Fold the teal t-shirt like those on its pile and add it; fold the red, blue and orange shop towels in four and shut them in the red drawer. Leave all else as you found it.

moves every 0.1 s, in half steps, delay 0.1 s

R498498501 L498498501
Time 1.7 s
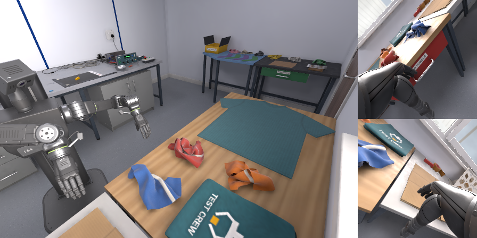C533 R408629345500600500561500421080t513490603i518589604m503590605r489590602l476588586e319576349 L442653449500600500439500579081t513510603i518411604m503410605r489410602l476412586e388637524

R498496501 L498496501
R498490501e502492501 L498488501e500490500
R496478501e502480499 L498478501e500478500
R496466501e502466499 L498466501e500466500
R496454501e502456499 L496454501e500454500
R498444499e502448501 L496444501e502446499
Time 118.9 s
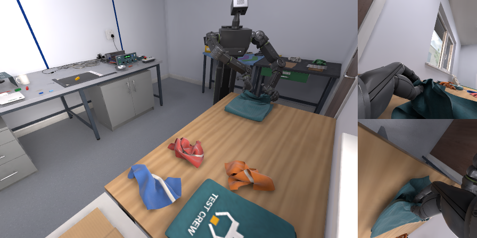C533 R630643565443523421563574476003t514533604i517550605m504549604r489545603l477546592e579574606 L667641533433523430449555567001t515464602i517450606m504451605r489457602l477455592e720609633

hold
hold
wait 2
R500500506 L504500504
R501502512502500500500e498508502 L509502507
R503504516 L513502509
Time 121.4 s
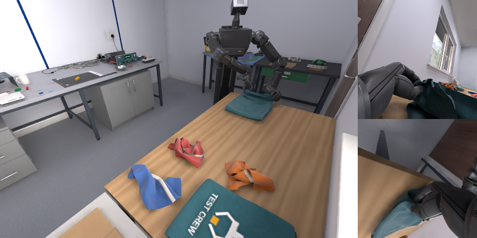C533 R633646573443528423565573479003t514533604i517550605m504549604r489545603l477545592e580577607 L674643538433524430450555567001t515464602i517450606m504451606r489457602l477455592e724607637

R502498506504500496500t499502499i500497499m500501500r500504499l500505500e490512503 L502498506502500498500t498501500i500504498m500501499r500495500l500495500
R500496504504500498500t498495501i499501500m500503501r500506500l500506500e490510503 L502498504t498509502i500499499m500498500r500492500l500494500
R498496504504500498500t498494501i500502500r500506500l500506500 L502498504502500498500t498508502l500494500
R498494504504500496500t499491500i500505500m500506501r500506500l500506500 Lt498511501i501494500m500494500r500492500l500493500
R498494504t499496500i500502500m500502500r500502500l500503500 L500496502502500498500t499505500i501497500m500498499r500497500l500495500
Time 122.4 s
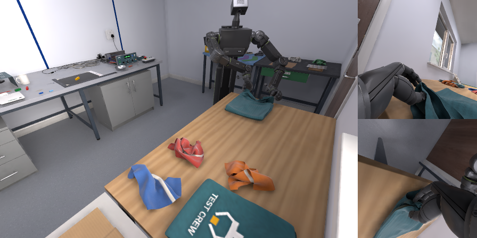C533 R634645574445536425569570483025t512521605i518558605m503558605r489559602l476560592e576578607 L676643539434528431451554569026t512480605i518441605m504441605r489441602l477439592e727606638

R501488514513500489500t500499500i500501500m500501500r500501500l500501500 L509494509509500491500t500502500i500498500m500498500r500498500l500498500
R504484520517500487500t500495500i500505500m500505500r500504500l500504500 L515490513513500489500t500504500i500496500m500496500r500496500l500496500
R506480526517500485500t500498500i500501500m500501500r500501500l500501500e483476493 L519486519515500489500t500502500i500498500m500498500r500498500l500498500
R509476533517500485500t501495500i500504500m500504500r500504500l501504500e489464491 L524484522515500487500t500504500i500496500m500496500r500497500l500496500
R509474537517500485500t501498500i500501500m500501500r500501500l501502500e495458490 L528482526513502487500t500502500i500498500m500498500l500498500
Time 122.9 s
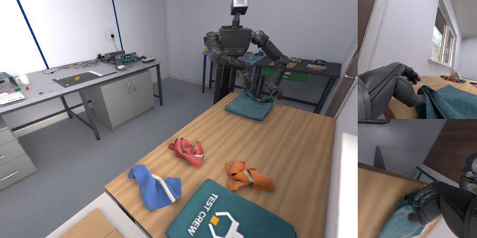C533 R635642578449548429575565490033t512517605i518562605m503562606r489563602l476564592e572575606 L679642541436538433454551573035t512484605i518437605m504437605r489436602l477435592e733602641

R511472543519502485500t500496500i500504500m500504500r500504500l500504500e491466493 L532478530513502487500t501503500i500497500m500497500r500497500l500497500
R512470547519502485500t500498500i500502500m500502500r500502500l500502499e486474495 L535478533513502489500
R514468551519500485500t500496500i500504500m500504500r501504500l500504499e490470495 L539476535515500489500t500503500i500497500m500497500r500497500l500497500
R512470551517500487500e494464494 L537478533513500489500
R509478537513500491500r500502500l500502500e500472496 L526482524509500491500m500499500
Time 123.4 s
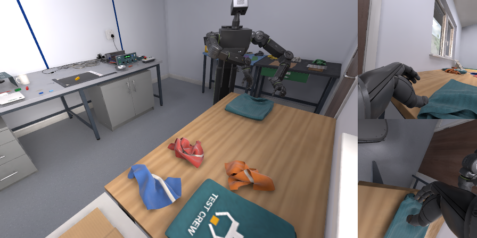C533 R638637588455562436582557498042t513512605i518567605m503567606r490567602l477569591e570568605 L686639548440551438459547578043t513488605i518433605m504432605r489432602l477430592e742592647

Re500484498 L513490513t500501500
R501496508
hold
hold
hold
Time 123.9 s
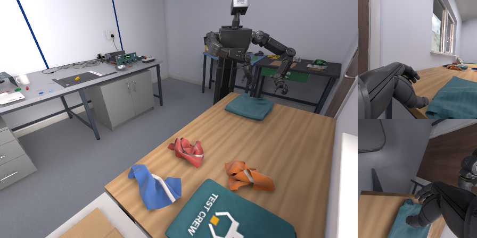C533 R639635591457567439584555501045t513511605i518568605m503568606r489568602l477570592e571566604 L689637550441554440460545580045t512489605i518432605m504432605r489432602l477429592e744590648

R498494502 L498494504
R498482502e500484500 L498480502e500482498
R498462502e500464500 L498462502e500466498
R498446502e500450500 L498444502e500450498
R498436502e498442500 L498436502e502444500
R498440502e500444500 L498440502e500446500
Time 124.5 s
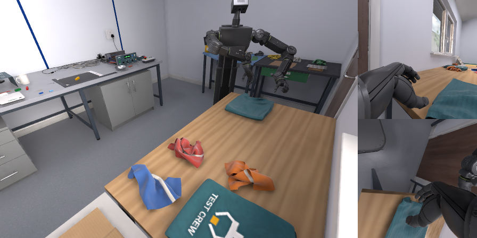C533 R639628591457567439584555501045t513511605i518568605m503568606r489568602l477570592e570558604 L689631550441554440460545580045t512489605i518432605m504432605r489432602l477429592e744582648

R498444502e500446500 L498444502e498448498
R498456502e502452500 L498454502e496452498
R498470502e502468500 L498470502e496468498
R498486502
hold
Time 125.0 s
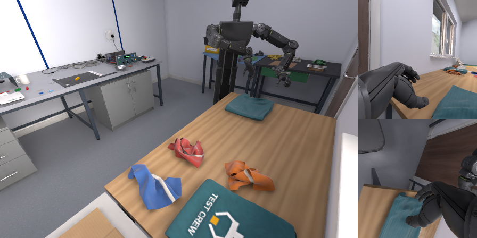C533 R639619591457567439584555501045t513511605i518568605m503568606r489568602l477570592e571550604 L689622550441554440460545580045t512489605i518432605m504432605r489432602l477429592e744574648

hold
hold
R498498502 L488498501500504500500
L462504495504514500500
L421514486510532499500e473514460
L374526479516550497500e455518433
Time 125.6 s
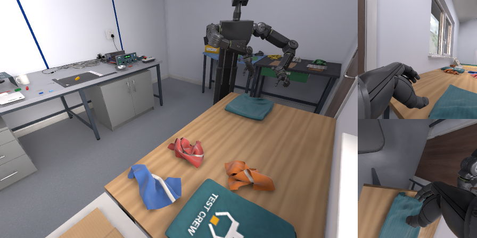C533 R639619591457567439584555501045t513511605i518568605m503568606r489568602l477570592e571549604 L686622549438555443464544582045t512489605i518432605m504432605r489432602l477429592e743574647

L334536479523568488500e437516407
L316544480532578471500e419506386
L324546481538580451500e404484369
L358538477541574429500e391458364
L409524463535558409500
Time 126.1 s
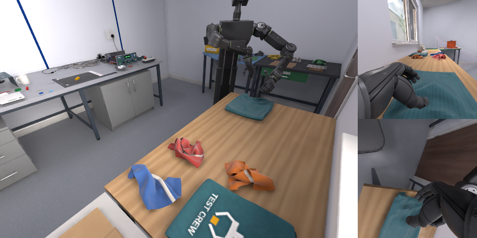C533 R639619591457567439584555501045t513511605i518568605m503568606r489568602l477570592e571549604 L648633546436577497523523595045t513490605i518432605m504432605r489431602l477429592e725575622

L464500445526536398500
L507472431514516399500
L531452429503502411500e412414428
L534446441497496432500
L523458462495494458500
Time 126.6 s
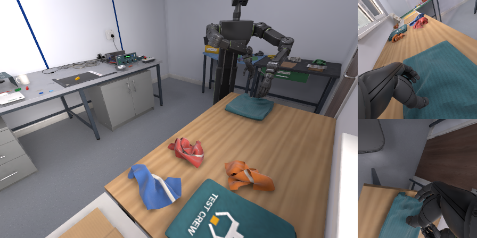C533 R639619591457567439584555501045t513511605i518568605m503568606r489568602l477570592e571549604 L648631535492599515541490590045t513490605i518432605m504432605r489431602l477429592e708562605

L511476483496496478500
hold
hold
hold
hold
hold
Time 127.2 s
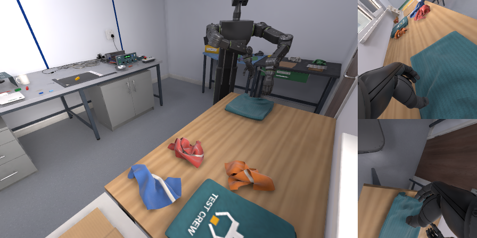C533 R639619591457567439584555501045t513511605i518568605m503568606r489568602l477570592e571549604 L651627531506599513538486592045t513490605i518432605m504432605r489431602l477429592e703556601

hold
L498498504
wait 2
R489500487499514492500t500499500i500501500m500501500r500501500l500501500
R478502474501528486500i500502500r500502500
R469504462503538482500t500499500m500501500l500501500
R467506458502542480500t500498500m500502500l500501500
R467504458502542480500
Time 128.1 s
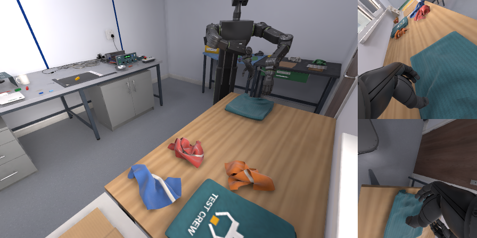C533 R636619587453571447587549488047t513510605i518570605m503569606r489570602l477572591e566552605 L651627531505599513538486592045t513490605i518432605m504432605r489431602l477429592e703556602

R469504458502542480500t500498500i500501500r500501500l500501500
R467504458502542480500
R467506458502542480500i500502500m500501500r500502500l500501500
R467506458502542480500t500499500l500501500
R467504458502542480500t500498500i500502500m500502500r500502500l500502500e473510508
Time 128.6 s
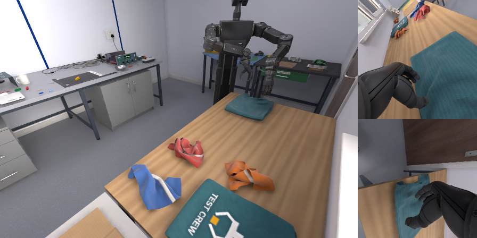C533 R629621578450579464585536462051t513508605i518571605m503571606r489572602l477573591e559556607 L651627531505599513538486592045t513490605i518432605m504432605r489431602l477429592e703556602

R467504458502542480500l500501500
R465504459502542480500l501499501
R467504458502542480500m500501500l501500500
R465504459502542480500t500499500i500501500m500501500r500501500l500501500
R467504458502542480500m500501500
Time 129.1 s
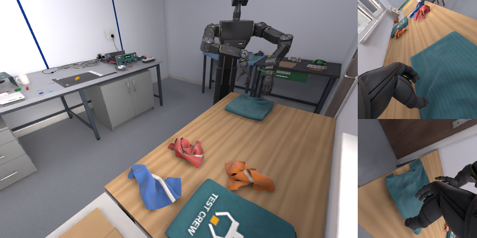C533 R623622570454586480575527440054t513506605i518573605m503573606r489573602l477575592e554558609 L651627531505599513538486592045t513490605i518432605m504432605r489431602l477429592e703556602

R465506459500544480500t500498500i500502500m500502500r500502500l499503499
R465506461500544480500
R465506461502542480500t500498500r500502500l500502499
R465504459502542480500
R465504459502542480500t500498500i500501500m500501500l500503499
